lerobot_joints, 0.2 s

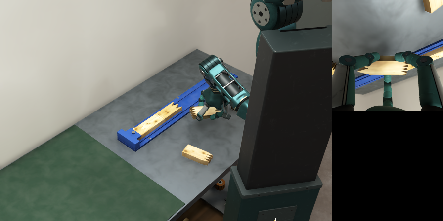R joints -25 -13 117 -23 -113 -48, 319 80 67, 27 22 -94, 32 90 31, 48, tips 0 -28 150, 22 13 149, -36 21 153. Torso joints 835. Base. Camera -943 503 1193, 75 -16 -64, -19 -98 3
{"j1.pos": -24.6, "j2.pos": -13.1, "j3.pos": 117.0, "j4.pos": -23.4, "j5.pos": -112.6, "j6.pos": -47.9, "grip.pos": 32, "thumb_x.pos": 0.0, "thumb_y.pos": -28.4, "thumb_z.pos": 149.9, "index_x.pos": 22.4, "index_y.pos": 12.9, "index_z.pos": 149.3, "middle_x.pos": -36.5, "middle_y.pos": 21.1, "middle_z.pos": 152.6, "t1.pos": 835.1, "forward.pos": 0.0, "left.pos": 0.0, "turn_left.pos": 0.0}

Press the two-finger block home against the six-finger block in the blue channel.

{"j1.pos": -21.0, "j2.pos": -11.4, "j3.pos": 117.9, "j4.pos": -15.1, "j5.pos": -113.5, "j6.pos": -30.4, "grip.pos": 22, "thumb_x.pos": 0.0, "thumb_y.pos": -22.6, "thumb_z.pos": 147.8, "index_x.pos": 15.3, "index_y.pos": 8.9, "index_z.pos": 146.3, "middle_x.pos": -13.9, "middle_y.pos": 8.0, "middle_z.pos": 145.6, "t1.pos": 835.1, "forward.pos": -0.1, "left.pos": 0.0, "turn_left.pos": 0.0}
